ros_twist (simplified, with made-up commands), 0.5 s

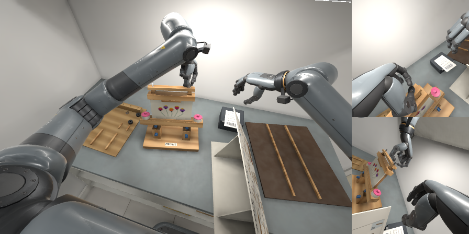R 624 -95 297, 15 21 -97, 58 77 26, 34, tips 17 22 123, 26 72 125, 6 73 125, -15 72 121. L 607 113 318, -25 -10 -96, -97 4 25, 7, tips 17 -29 108, 25 -60 109, 6 -44 65, -13 -42 58. Base. Head 17 49. Camera 125 23 684, 63 19 -75, 29 -96 0

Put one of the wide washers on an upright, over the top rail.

right_twist: {linear: {x: 0.000, y: 0.000, z: 0.000}, angular: {x: 0.00, y: 0.00, z: 0.00}}
right_gripper: {position: 0.034}
right_thumb: {thumb_x: 0.000, thumb_y: 0.000, thumb_z: 0.000}
right_index: {index_x: 0.000, index_y: 0.000, index_z: 0.000}
right_middle: {middle_x: 0.000, middle_y: 0.000, middle_z: 0.000}
right_ring: {ring_x: 0.000, ring_y: 0.000, ring_z: 0.000}
left_twist: {linear: {x: -0.001, y: -0.001, z: -0.006}, angular: {x: 0.00, y: -0.01, z: 0.00}}
left_gripper: {position: 0.000}
left_thumb: {thumb_x: 0.000, thumb_y: 0.000, thumb_z: 0.000}
left_index: {index_x: 0.000, index_y: 0.000, index_z: 0.000}
left_middle: {middle_x: 0.000, middle_y: 0.000, middle_z: 0.000}
left_ring: {ring_x: 0.000, ring_y: 0.000, ring_z: 0.000}
cmd_vel: {linear: {x: 0.000, y: 0.000}, angular: {z: 0.000}}
head: {pan: 0.00, tilt: 0.00}
